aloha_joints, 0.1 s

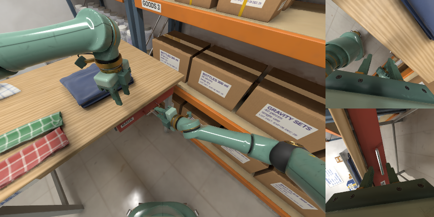R joints 54 28 -79 95 -4 -28 -20, 563 22 740, 66 66 -37, -26 -26 -93, 35. L joints 106 37 -87 106 132 -116 0, 497 145 927, -1 0 -100, 95 -31 -1, 44. Torso joints 222. Base. Head 0 52. Camera 193 0 1248, 61 0 -79, 0 -100 0
[1.848, 0.639, -1.512, 1.850, 2.306, -2.017, -0.004, 0.40, 0.946, 0.493, -1.380, 1.667, -0.062, -0.490, -0.352, 0.32, 0.222, 0.000, 0.000, 0.000, 0.000, 0.909]

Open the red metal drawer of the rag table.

[1.849, 0.639, -1.512, 1.851, 2.306, -2.017, -0.004, 0.40, 0.959, 0.426, -1.380, 1.565, -0.074, -0.452, -0.359, 0.32, 0.222, 0.000, 0.000, 0.000, -0.002, 0.909]
